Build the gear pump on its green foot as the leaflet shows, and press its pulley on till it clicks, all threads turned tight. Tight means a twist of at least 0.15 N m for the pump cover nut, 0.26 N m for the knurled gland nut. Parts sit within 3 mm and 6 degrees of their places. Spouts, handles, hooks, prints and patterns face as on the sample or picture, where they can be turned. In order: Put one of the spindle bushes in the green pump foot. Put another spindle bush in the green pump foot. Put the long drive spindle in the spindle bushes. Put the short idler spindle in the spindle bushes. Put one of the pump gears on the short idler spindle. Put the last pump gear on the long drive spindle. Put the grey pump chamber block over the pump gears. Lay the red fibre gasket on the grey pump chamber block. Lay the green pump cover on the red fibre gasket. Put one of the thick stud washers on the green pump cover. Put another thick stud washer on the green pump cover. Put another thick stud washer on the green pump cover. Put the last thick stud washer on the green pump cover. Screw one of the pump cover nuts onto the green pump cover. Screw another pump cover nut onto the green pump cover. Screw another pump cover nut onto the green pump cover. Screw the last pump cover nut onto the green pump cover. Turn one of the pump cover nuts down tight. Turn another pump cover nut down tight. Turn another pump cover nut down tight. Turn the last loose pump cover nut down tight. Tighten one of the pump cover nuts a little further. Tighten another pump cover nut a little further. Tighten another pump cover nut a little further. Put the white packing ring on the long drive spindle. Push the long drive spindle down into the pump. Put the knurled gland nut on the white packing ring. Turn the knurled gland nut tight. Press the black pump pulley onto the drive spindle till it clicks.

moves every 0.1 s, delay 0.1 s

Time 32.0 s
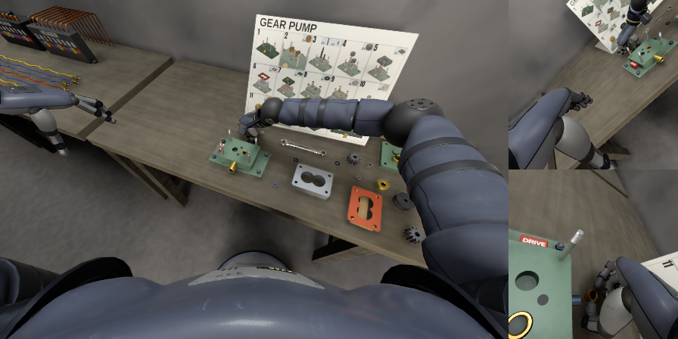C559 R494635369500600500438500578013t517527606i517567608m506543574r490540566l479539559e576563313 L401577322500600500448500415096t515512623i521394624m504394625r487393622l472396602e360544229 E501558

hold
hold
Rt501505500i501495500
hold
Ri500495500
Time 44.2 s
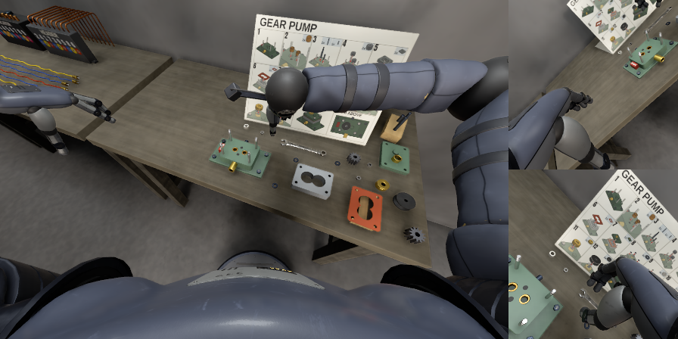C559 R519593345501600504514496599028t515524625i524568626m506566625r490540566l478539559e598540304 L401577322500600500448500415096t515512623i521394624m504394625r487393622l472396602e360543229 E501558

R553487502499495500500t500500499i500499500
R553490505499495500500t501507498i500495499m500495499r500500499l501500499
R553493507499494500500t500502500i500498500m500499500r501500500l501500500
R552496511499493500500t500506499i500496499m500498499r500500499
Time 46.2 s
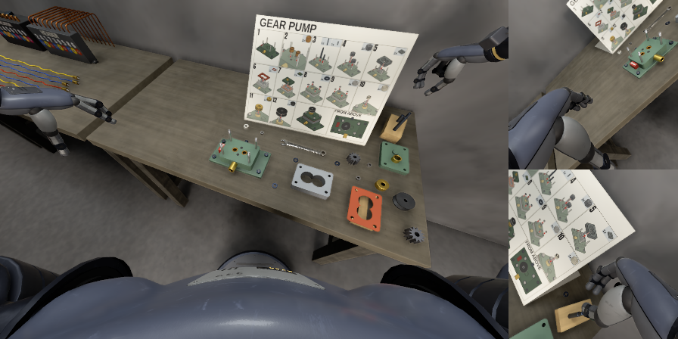C559 R632584370499600501473499596020t515529624i524564625m506564625r490540566l479539560e629546270 L401577322500600500448500415096t515512623i521394624m504394625r487393622l472396602e360543229 E501558

R517540504500496499500
R508535501500497499500e498510505
R502525501e499505502
R500513500
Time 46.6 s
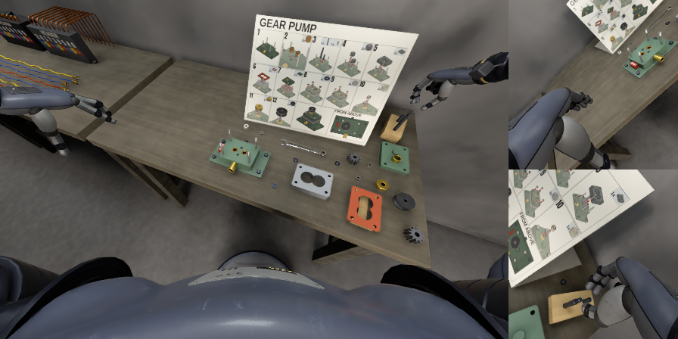C559 R637598372500600500469500595020t515529624i524564625m506564625r490540566l479539560e628550273 L401577322500600500448500415096t515512623i521394624m504394625r487393622l472396602e360543229 E501558

R500504499500500500500
hold
R500499500
R500500500
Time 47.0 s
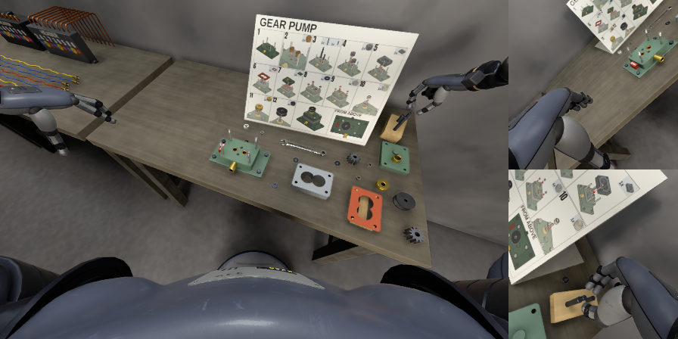C559 R637600372500600500469500595020t515529624i524564625m506564625r490540566l479539560e628550273 L401577322500600500448500415096t515512623i521394624m504394625r487393622l472396602e360543229 E501558

R500505500
R500510500
R500513500
R500515500
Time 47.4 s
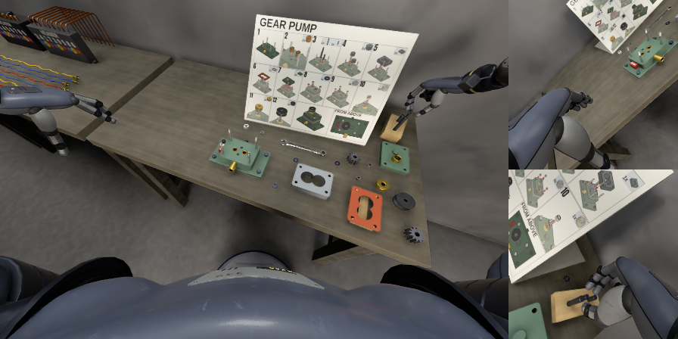C559 R637604372500600500469500595020t515529624i524564625m506564625r490540566l479539560e628551273 L401577322500600500448500415096t515512623i521394624m504394625r487393622l472396602e360543229 E501558

R500516500
R500515500
R500513499
R500510500
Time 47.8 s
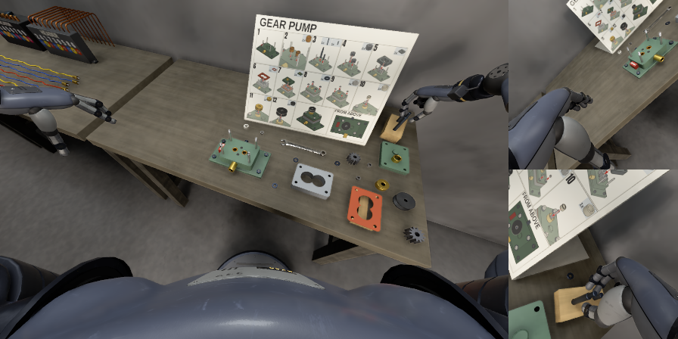C559 R637611371500600500469500595020t515529624i524564625m506564625r490540566l479539560e627554273 L401577322500600500448500415096t515512623i521394624m504394625r487393622l472396602e360543229 E501558

hold
R500501500
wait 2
Rt500505500i500496500m500495500
R500500500
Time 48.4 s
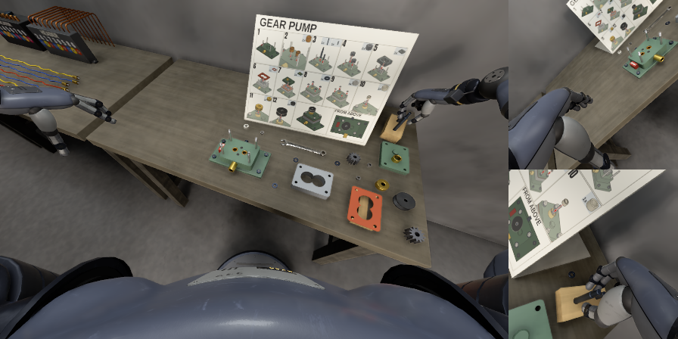C559 R637611372500600500469500595015t515531624i524562625m506561625r490540566l479539560e627554273 L401577322500600500448500415096t515512623i521394624m504394625r487393622l472396602e360543229 E501558

Rt500505500i500496500m500495500
Rt500504500i500496500m500495500
Rt500504500i500496500m500495500
Rt500504500i500495500m500495500
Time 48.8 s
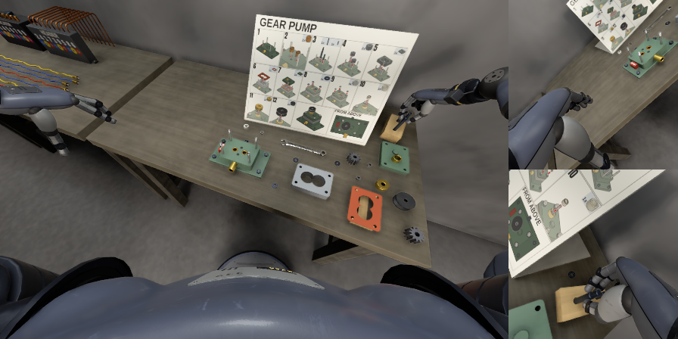C559 R637611372500600500469500595006t515535625i524558625m506556626r490540566l479539560e627554273 L401577322500600500448500415096t515512623i521394624m504394625r487393622l472396602e360543229 E501558

Rt500499500i500495500m500499500
Rt500504498i499499499m500498498
Rt501509497i499498499m500496498r500500498l500500498
Rt501512497i499498499m500496498r500500497l501500497
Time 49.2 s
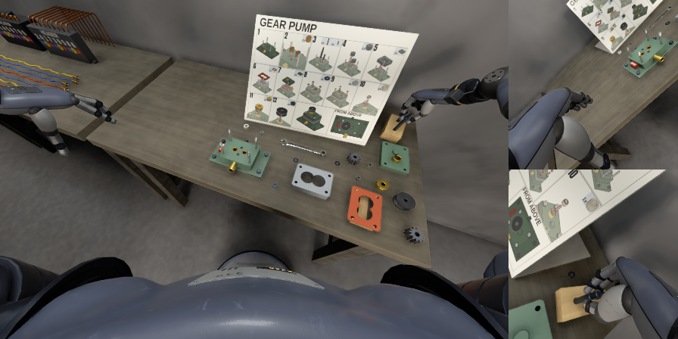C559 R637611372500600500469500595005t515536624i524557625m506555625r490540566l479539559e627554273 L401577322500600500448500415096t515512623i521394624m504394625r487393622l472396602e360543229 E501558

R500497500t500508498r500500497
R500493500i499496498r500500497l501501497
R500490500r500500497
R500488499r500500497l500500498
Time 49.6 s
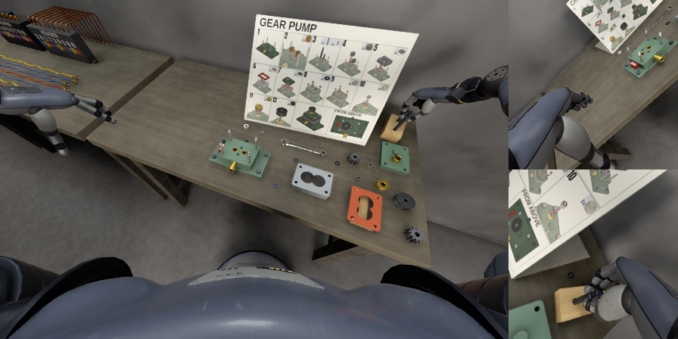C559 R637609372500600500469500595004t515537624i524557625m506555625r490540562l479540555e627554273 L401577322500600500448500415096t515512623i521394624m504394625r487393622l472396602e360543229 E501558

R500487499t500508498r500500497l500500498
R500487500t500509497i499495499m499495498l500500498
R500490500t501510496i499495498m499495497r500501497l500501498
Rl500501498
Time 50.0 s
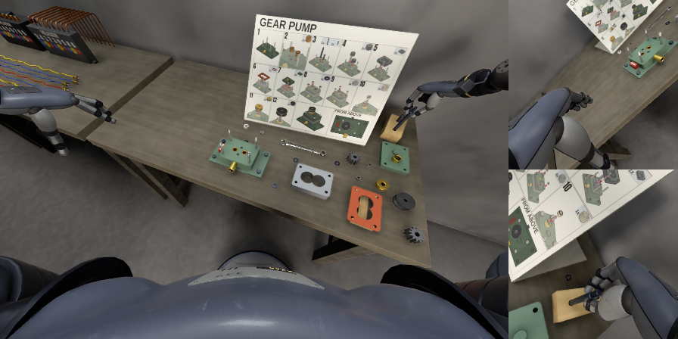C559 R637604372500600500469500595003t515538624i524557625m506554625r491540558l479540553e628552273 L401577322500600500448500415096t515512623i521394624m504394625r487393622l472396602e360543229 E501558

Rt501510497i499493498m500495498
Rr499501499l500501499
hold
R496497498500499500500
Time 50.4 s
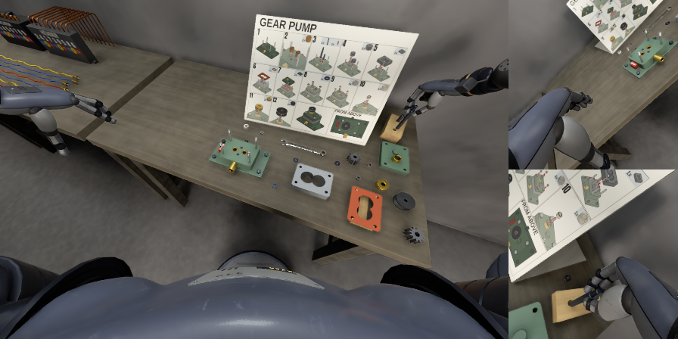C559 R637604371500600500469500595002t516538624i524557626m506553625r490542557l478542551e628552273 L401577322500600500448500415096t515512623i521394624m504394625r487393622l472396602e360543229 E501558

R489493495500497500500i498493497r500502499
R478491490500496500500
R465492484500494500500e510492480
R456494479500494500500
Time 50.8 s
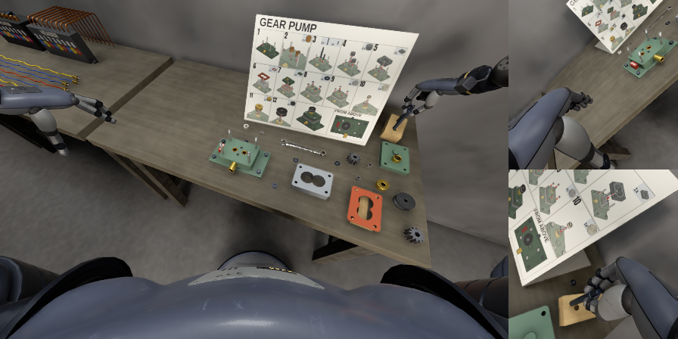C559 R625601366500600500462500593002t516538624i524557625m506553625r490543556l478542551e630550267 L401577322500600500448500415096t515512623i521394624m504394625r487393622l472396602e360543229 E501558

R452495477500494501500
R451495478500494501500
R452495478500494501500
R452495478500495501500
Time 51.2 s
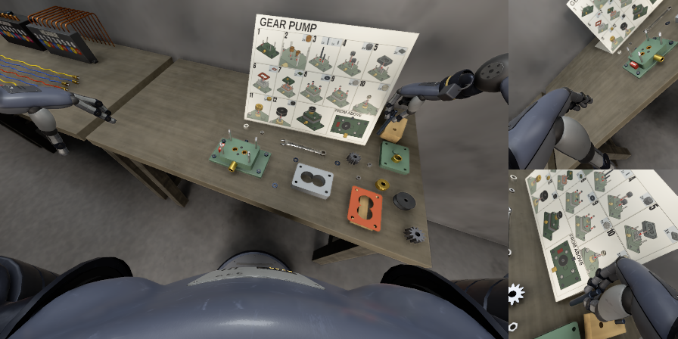C559 R607599358500600501455499589002t516538624i524557625m506553625r490543556l478542551e633549259 L401577322500600500448500415096t515512623i521394624m504394625r487393622l472396602e360543229 E501558

R451495478500495501500
R451495478500495500500
R451496478500495500500t500510497m500497499
R451496478500495501500e500497502
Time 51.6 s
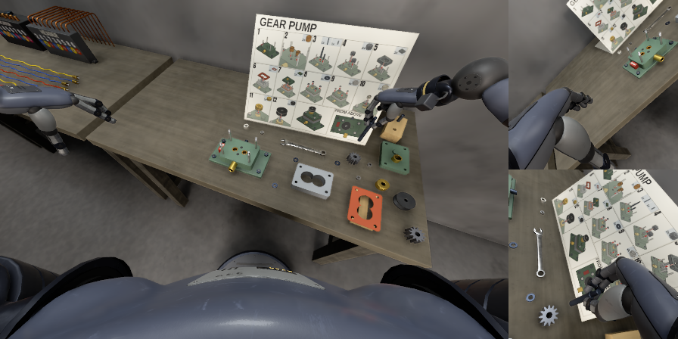C559 R583597347500600501448499586002t515538624i524557625m506554625r490543556l478542551e634549257 L401577322500600500448500415096t515512623i521394624m504394625r487393622l472396602e360543229 E501558

R451496479500495501500e498497506
R451497480500496501500e497498511
R450498480500496501500e495498514
R450497481500497501500
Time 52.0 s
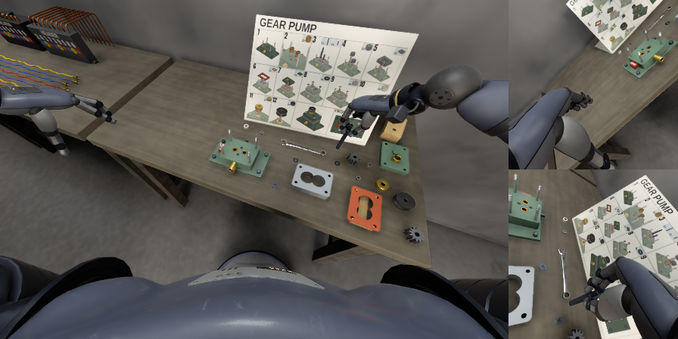C559 R561596339499600502443498582002t515538624i524557625m506554625r490543556l478542551e633548261 L401577322500600500448500415096t515512623i521394624m504394625r487393622l472396602e360543229 E501558

R449498482500497500500
R449499484500498500500
R448499489500499501500
R447499494e476499542
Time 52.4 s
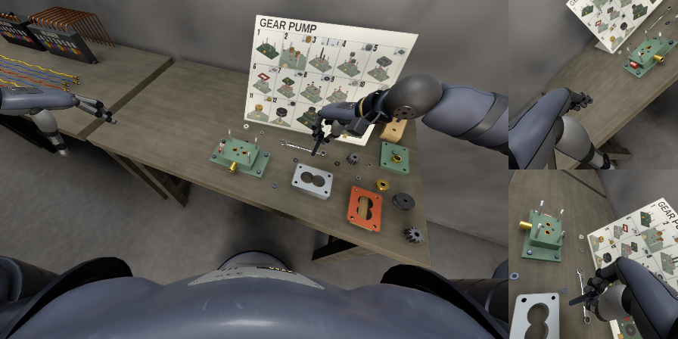C559 R539596333498600502441498581002t515538624i524557625m506554625r490543556l478542551e627548274 L401577322500600500448500415096t515512623i521394624m504394625r487393622l472396602e360543229 E501558

R447498500e469495546
R447497505
R447497508
R448496511
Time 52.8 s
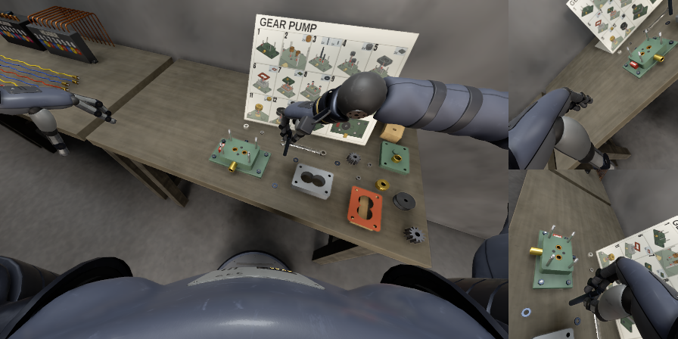C559 R519594335498600501441498581002t515538624i524557625m506554625r490543556l478542551e613547294 L401577322500600500448500415096t515512623i521394624m504394625r487393622l472396602e360543229 E501558

R449496513501500501500
R449497515e453497532
R449499516
R452504515501499501500
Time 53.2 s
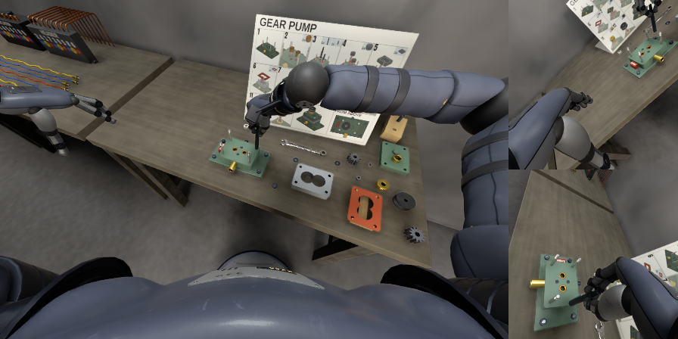C559 R496593341498600502441497581002t515538624i524557625m506554625r490543556l478542551e592546308 L401577322500600500448500415096t515512623i521394624m504394625r487393622l472396602e360543229 E501558

R457511513500498501500
R469516510500498500500
R485519505501498500500
R497516502
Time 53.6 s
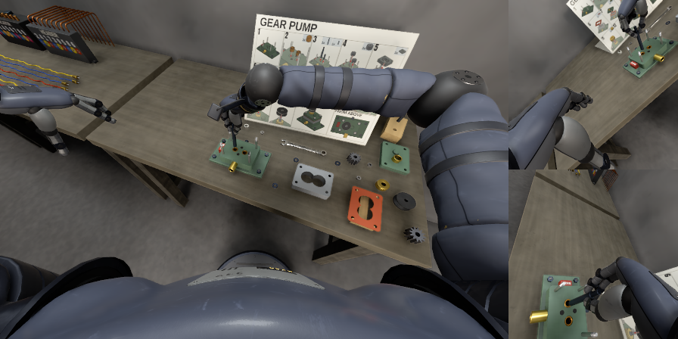C559 R483600346498600502439497579002t515538624i524557625m506554625r490543556l478542551e579550313 L401577322500600500448500415096t515512623i521394624m504394625r487393622l472396602e360543229 E501558

R501508500
hold
hold
hold
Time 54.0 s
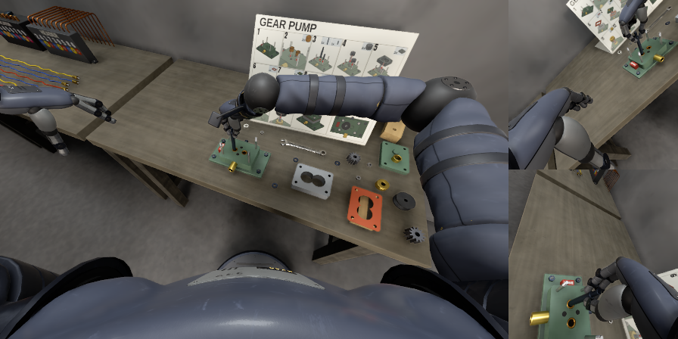C559 R482602346497600503439496579002t515538624i524557625m506554625r490543556l478542551e579552313 L401577322500600500448500415096t515512623i521394624m504394625r487393622l472396602e360543229 E501558

R500501500501500499500
R500503501501500498500
Rt500510497i498492497
R500501500500500499500
